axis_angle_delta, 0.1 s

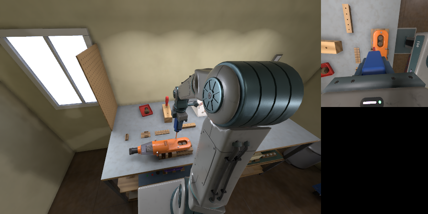R 421 -48 1020, -1 -3 -100, -100 -8 1, 42. Base. Head -10 40. Camera 8 136 1528, 75 -13 -65, -17 -99 0

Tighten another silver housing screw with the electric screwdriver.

position: -0.1 0.0 0.5; rotation: -0.37 -0.92 -0.14 0.2; gripper: 3.2
base: 0.0 0.0 0.0
head: -0.1 0.0
